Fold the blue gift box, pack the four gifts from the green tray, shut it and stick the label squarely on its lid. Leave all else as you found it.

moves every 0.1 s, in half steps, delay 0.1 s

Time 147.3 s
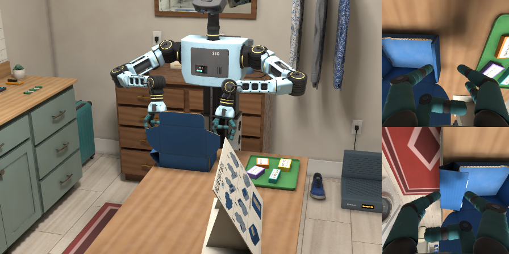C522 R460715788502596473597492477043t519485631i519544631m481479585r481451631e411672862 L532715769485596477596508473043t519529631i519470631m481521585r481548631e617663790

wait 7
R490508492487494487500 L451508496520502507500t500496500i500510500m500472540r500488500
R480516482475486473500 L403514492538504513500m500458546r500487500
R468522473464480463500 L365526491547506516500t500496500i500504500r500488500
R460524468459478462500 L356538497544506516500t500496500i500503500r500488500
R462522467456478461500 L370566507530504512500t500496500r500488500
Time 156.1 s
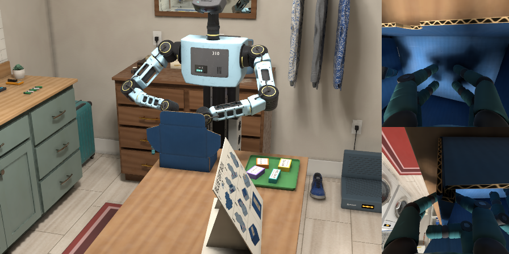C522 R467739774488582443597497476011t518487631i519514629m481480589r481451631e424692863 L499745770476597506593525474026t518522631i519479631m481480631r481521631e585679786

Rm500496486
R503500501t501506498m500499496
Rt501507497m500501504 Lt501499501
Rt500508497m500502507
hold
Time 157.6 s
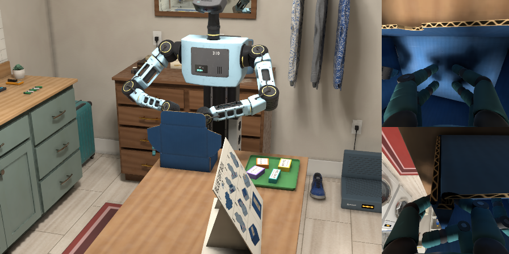C522 R468740774487582444597498475008t518484632i519508627m481478578r481451631e425692862 L499745770475597506593525474024t518520631i519479631m481480631r481520631e585679786

R499532505503508510500t501506499i500495498m500504513
R499532505503508510500
R500532504503508510500t501503498m500502510 Lt500502500
R500532504503506510500t501504497m500504514
Rt501505496m500505515
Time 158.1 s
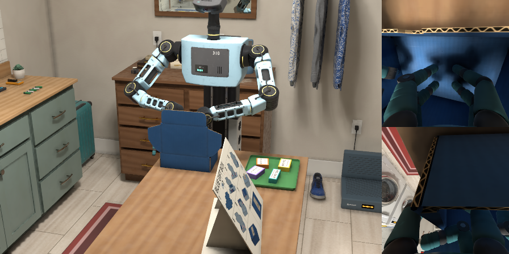C522 R468741774479582446595505470005t519486632i519508627m481477576r481451631e428694860 L499745770475597506593525474025t518521631i519479631m481480631r481520631e585679786

Rt501507496m500505515
Rt500508496
R499530505501502502500t500509497 Lr500501500
Lt500501501
hold
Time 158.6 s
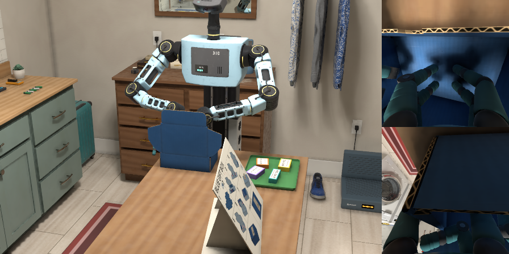C522 R468741774477582447595506469005t519487630i519507627m481477576r481451631e429694859 L499745770475597506593525474025t518521631i519479631m481480631r481520631e585679786

Lt501501501
Rt500483500i500511500
Rt500481499i500509499
Rt500481499i500508498
Rt500491500i500511500
Rt500501501i500514502 L498504501t500502501
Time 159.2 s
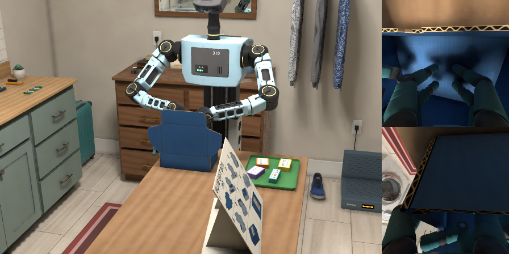C522 R468741774477582447595506469032t519468630i519516626m481477576r481451631e429694859 L499745770475597506593525474025t519520631i519479631m481480631r481521631e585679786

Rt500505501i500513502
Ri500508501
hold
Rt500501500
hold
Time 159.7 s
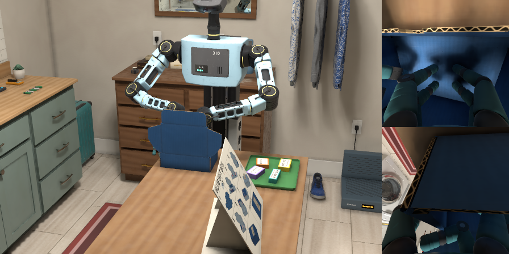C522 R468741774477582447595506469042t519472631i519530628m481477576r481451631e429694859 L499745770475597506593525474025t519521631i519479631m481480631r481521631e585679786

Lt500501500
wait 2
R496482505499496494500
R492434510497490488500 L498496501
R483392519506490483500m500505515 L498448501
R477376537518492480500i500500501m500502506 L505394501498500497500
R465390567541494476500t500499500i500500502m500499498 L535364500493500481500
R458410585554494470500i500500503m500497495 L570370493491500466500t500499500
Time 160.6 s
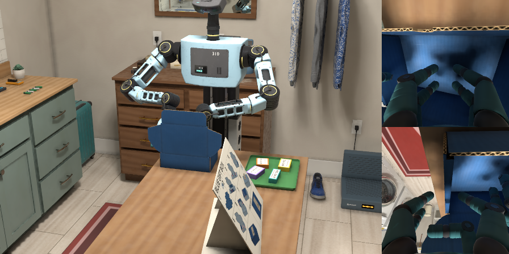C522 R465725777489586451596498474042t519472631i519530628m481482591r481451631e420687862 L499735770476597505594524474026t519521631i519479631m481480631r481521631e588674784

R466442571546494475500m500497494 L609400484490500459500
R480470542 L636430475492500463500e562438491
Rt500499500 L657458470495500473500
L660478468498500485500
R504502502503500501500 L620490478
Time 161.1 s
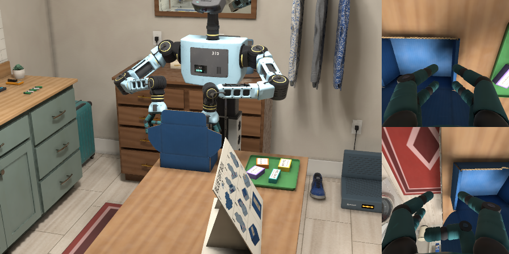C522 R460716788502596472597491475043t519471631i519530631m481479585r481451631e416682864 L524717765498600499596501474025t519520631i519479631m481480631r481521631e602663784

L568498490
hold
hold
hold
hold
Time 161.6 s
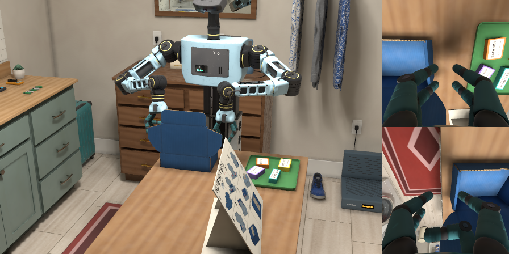C522 R461716788501596473597492475044t519470631i519530631m481479585r481451631e416682864 L536716763500600499596500474025t519521631i519479631m481480631r481521631e609662786

R484494547509502495500t500505500i500496500m500529540r500511499 L557510499500496500500t500511500i500489500m500488500r500511500
R463486591517504490500m500543546 L612518497500490500500t500523500i500477500m500476500r500523500
R448480628525506487500t500505500i500495500r500511499 L656524494500484500500t500522500i500478500m500477500r500522500
R444478642527506486500t500505500i500496500r500512500 L669524495502482499500
R443478643529506485500i500496500r500512500 L671524494502482499500i500493499
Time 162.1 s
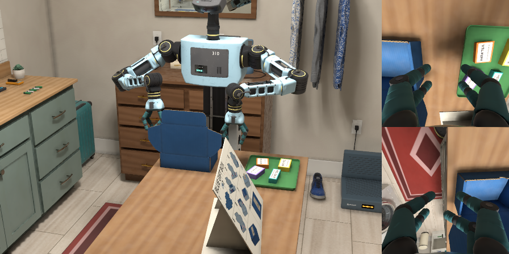C522 R455714802506598481595489472034t519476631i519526631m481515628r481462631e409676878 L553718762500600499598500479066t519542632i519460632m481459632r481541631e625659795

R444480633529506485500i500496500r500512500 L661524493502484499500
R461486595i500499500m500501500r500504500 L615518495
R479494552513502495500t500505499i500493498m500492498r500505499 L562510498501494497500
Rt499500500i500499500m500501500r500504500 L521504499
Rm500502501
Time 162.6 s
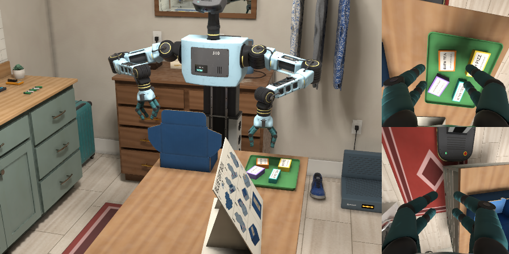C522 R447710823513599494594486468023t519481630i519520630m481518630r481474630e404662894 L578722761500600500599500487073t519545632i519455631m481455631r481545631e637654807

Rm500503501r500501500
R500502504m500502501r500502501 L499502503
hold
Rr500502500
Rr500501500
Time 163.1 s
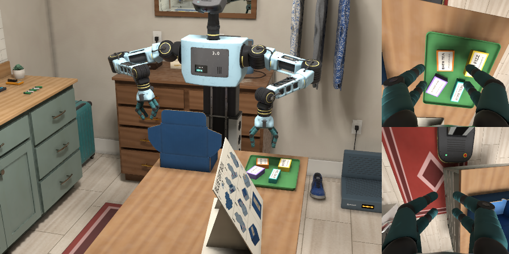C522 R447710824513599495594486467026t518479631i519521631m481521631r481478631e404662894 L578722760501600500599499488073t519545632i519455631m481455631r481545631e637654807

hold
R498504501
hold
hold
hold
L502554503i500501500
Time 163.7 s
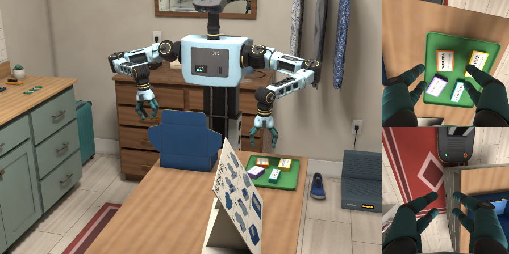C522 R446710823513599496594486467026t518479631i519521631m481521631r481478631e404662894 L578722760501600500599499488073t519545632i519455631m481455631r481545631e637654807

L504602507t500496500i500509500m500508500r500492500
L504620507t500498500i500502500m500502500r500498500
L503600505498502501500t500493500i500511500m500510500r500489500
L502572503t500501500i500497500m500498500r500502500
L502552503e493506492
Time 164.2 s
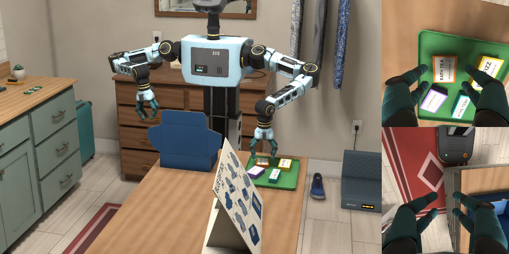C522 R446710823513599496594486467026t518479631i519521631m481521631r481478631e404662894 L578739761501600501599500487061t519540632i519462631m481461631r481538631e634660805

L502532503
L500516500
Li500499500
hold
hold
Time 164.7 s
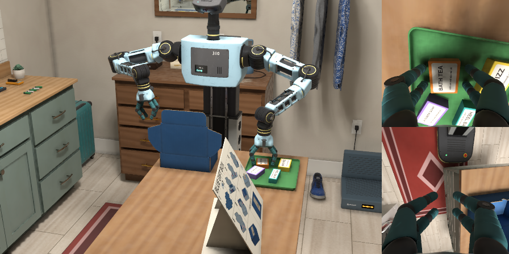C522 R446710823513599496594486467026t518479631i519521631m481521631r481478631e404662894 L578745761500600500599500487070t519543632i519457631m481457631r481543631e634660804

Lt500496500i500505500m500504500r500495500
hold
Lt500496500i500505500m500504500
Lt500496500i500505500m500504500r500495500
Lt500496500i500505500m500504500r500495500
Lt500495500i500505500m500505500r500495500
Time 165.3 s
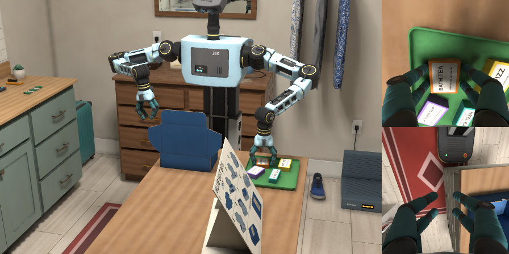C522 R446710823513599496594486467026t518479631i519521631m481521631r481478631e404662894 L578745761500600500599500487058t519538632i519463631m481462631r481537631e634660804

Lt500495500i500505500m500505500r500495500
Lt500495500i500505500m500505500r500495500
Lt500499500i500502500m500502500r500498500
Lt500493498i500511498m500511498r500489498
Lt500487497i500521495m500521495r500479495
Lt500483496i500527493m500527493r500474493
Lr500475493
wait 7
L501500502
L501490502
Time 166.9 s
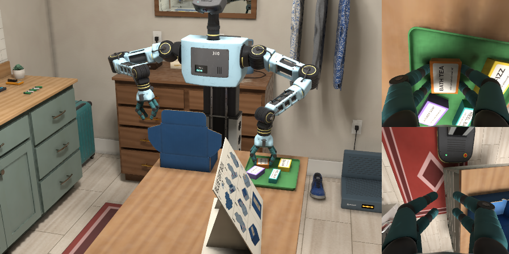C522 R446710823513599496594486467026t518479631i519521631m481521631r481478631e404662894 L578745761500600500599500487048t519532631i519468631m481467631r481531631e634660804

L501474502
L499450503
L499434503
L499446503
L501470502
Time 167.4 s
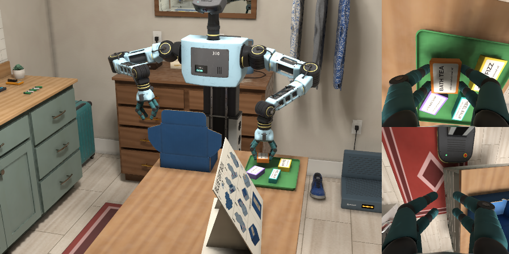C522 R446710823513599496594486467026t518479631i519521631m481521631r481478631e404662894 L578735761500600500599500487048t519532631i519468631m481467631r481531631e636657806

hold
hold
hold
hold
L477454497500504500500
L449412493500508500500
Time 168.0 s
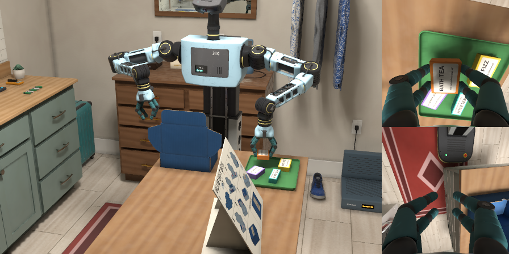C522 R446710823513599496594486467026t518479631i519521631m481521631r481478631e404662894 L578734761500600500599500487048t519532631i519468631m481467631r481531631e636657806

L402406484500516500500
L363436481500522500500
L334468491500522500500
L323486507500516500500e375528411
L322494526
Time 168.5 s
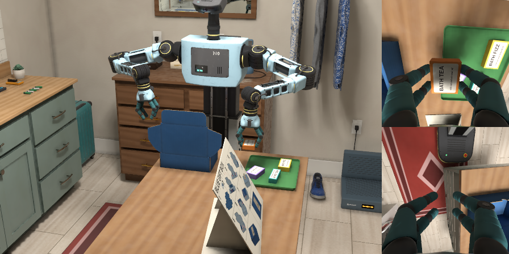C522 R446710823513599496594486467026t518479631i519521631m481521631r481478631e404662894 L555720758500600500597500475048t519532631i519468631m481467631r481531631e620661792

L325500538
L325502545
L326504547
L325504545
L325508545e335504488
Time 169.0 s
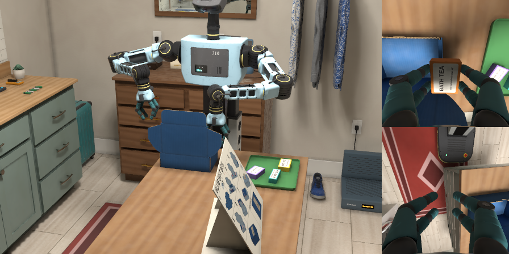C522 R446710824513599496594486467026t518479631i519521631m481521631r481478631e404662894 L519719765501600500596499473048t519532631i519468631m481467631r481531631e589666781

L329524541
L344546534
L390576523
L444594512
L486596504
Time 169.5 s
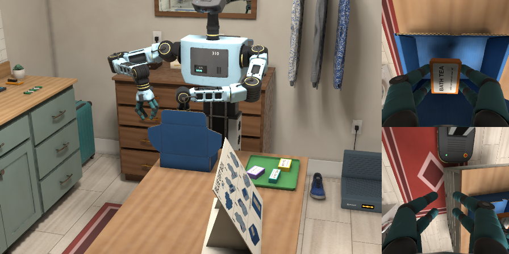C522 R446710824513599496594486467026t518479631i519521631m481521631r481478631e404662894 L488726772502600501596498473048t519532631i519468631m481467631r481531631e563668784

L502584499
L504568500
L504554500
L503538501
L503526501
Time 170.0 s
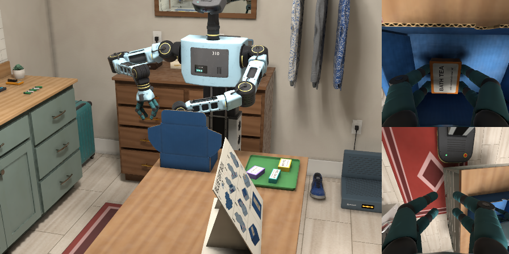C522 R446710823513599496594486467026t518479631i519521631m481521631r481478631e404662894 L486742773501600500596499473048t519532631i519468631m481467631r481531631e560675788

hold
L503506501
hold
hold
Lt500489498i500519496m500519496r500481496
Lt500496499i500507499m500506499r500493499
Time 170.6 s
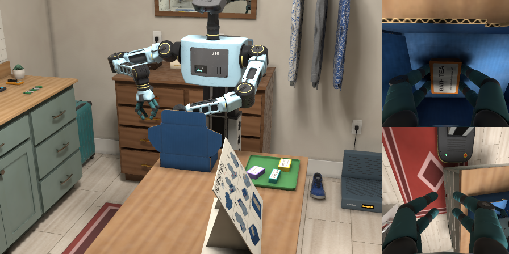C522 R446710824513599495594486467026t518479631i519521631m481521631r481478631e404662894 L486745773500600500596500473050t519533631i519467631m481466631r481532631e560676789

Lt500501500i500499500m500499500r500501500
Lt500503500i500497500m500497500r500503500
Lt500505500i500495500m500495500r500505500
Lt500509500i500491500m500491500r500510500
Lt500507500i500493500m500494500r500508500
Lt500503500i500496500r500505500
Lr500501500
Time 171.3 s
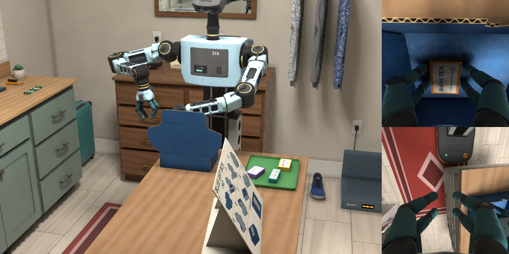C522 R446710824513599495594486467026t518479631i519521631m481521631r481478631e404662894 L486745773500600500596500473067t519542631i519458631m481458631r481542631e560676789

hold
L503500501
L503498501
L503484501
L509434499e516466479
L524384497e534446466
L575372489e584446457
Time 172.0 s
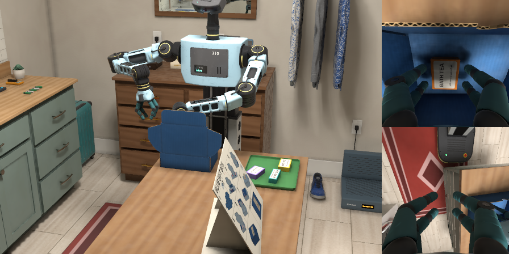C522 R446710823513599495594486467026t518479631i519521631m481521631r481478631e404662894 L487736772500600500596500473067t519542631i519458631m481458631r481542631e562672786

L630394481e630454460
L674436469
L694468460
L701488456
L701496456
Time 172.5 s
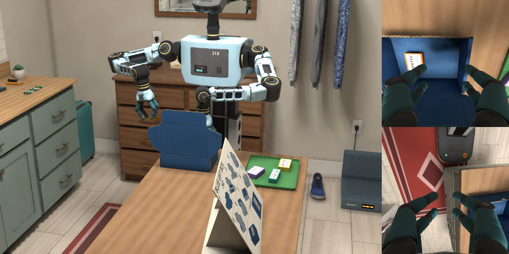C522 R446710823513599495594486467026t518479631i519521631m481521631r481478631e404662894 L519722766499600499596501473067t519542631i519458631m481458631r481542631e594666782

L702498457
L703500462
L705502470e642452579
L707502480
L707504485
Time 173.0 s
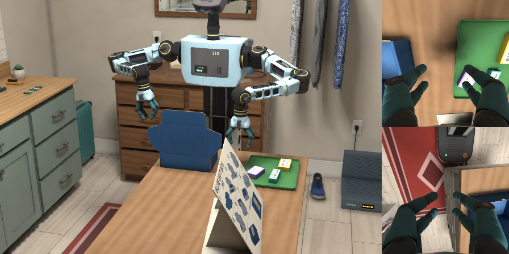C522 R446710823513599495594486467026t518479631i519521631m481521631r481478631e404662894 L560722758499600500596501473067t519542631i519458631m481458631r481542631e626659796

L705506488
L702520488
L688532489
L633530493
L572518497
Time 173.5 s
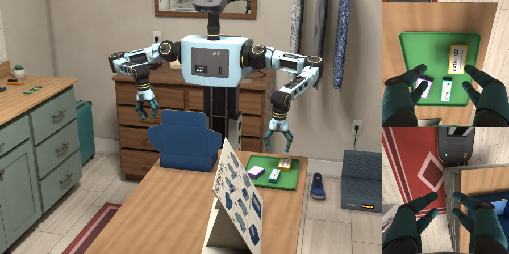C522 R446710824513599495594486467026t518479631i519521631m481521631r481478631e404662894 L597725755499600500596501473067t519542631i519458631m481458631r481542631e641651812

hold
hold
hold
hold
hold
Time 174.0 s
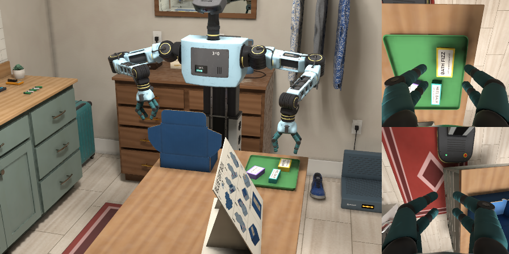C522 R446710823513599496594486467026t518479631i519521631m481521631r481478631e404662894 L602726754500600500596500473067t519542631i519458631m481458631r481542631e643650816

hold
L499500503
L498500504
hold
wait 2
L499536503500502500500t500499500i500501500m500501500r500499500
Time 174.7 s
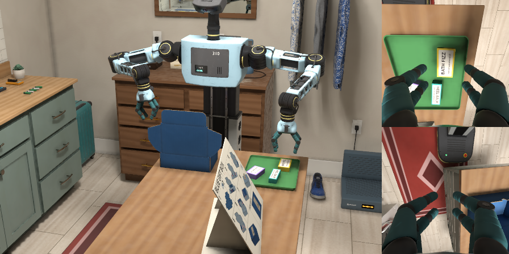C522 R446710823513599496594486467026t518479631i519521631m481521631r481478631e404662894 L602726755500600500596500473067t519542631i519458631m481458631r481542631e643650816

L499570503500504500500t500494500i500508500m500508500r500492500
L500588504t500499500i500501500m500501500r500499500
L502582503t500493500i500510500m500510500r500491500
L502566503t500501500i500498500m500499500r500501500
L499550503m500498500r500502500
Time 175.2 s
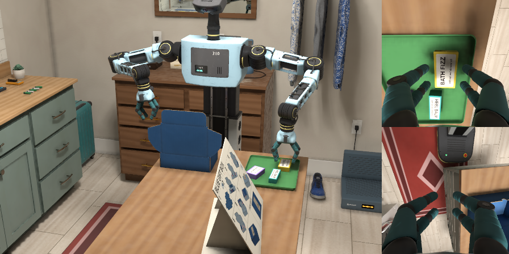C522 R446710823513599496594486467026t518479631i519521631m481521631r481478631e404662894 L602740755500600501596500471055t519536631i519465631m481464631r481536631e640654812

L499532503
Li500498500
hold
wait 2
Lt500495500i500505500m500505500r500495500
hold
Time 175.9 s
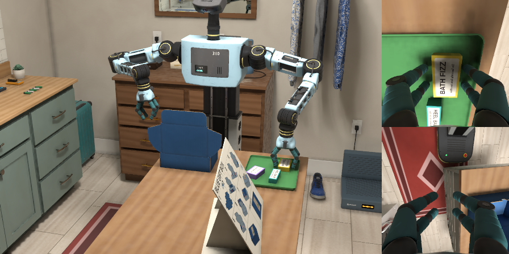C522 R446710823513599496594486467026t518479631i519521631m481521631r481478631e404662894 L602744755500600500596500471062t519539631i519461631m481461631r481539631e640655811

Lt500495500i500505500m500505500
Lt500495500i500505500m500505500r500495500
Lt500495500i500505500m500505500r500495500
Lt500495500i500505500m500505500r500495500
Lt499500500i500505500m500501500r500495500
